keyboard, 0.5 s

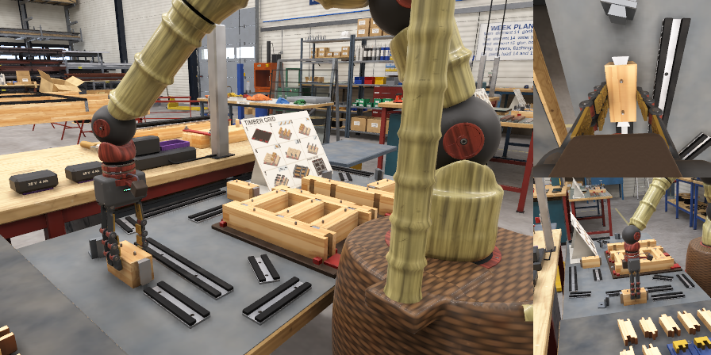R -300 381 742, 0 100 0, 66 0 75, 49. Base. Camera 436, 0 27 96, 100 0 0

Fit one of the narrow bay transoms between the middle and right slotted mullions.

> a1 r15 w1 x12
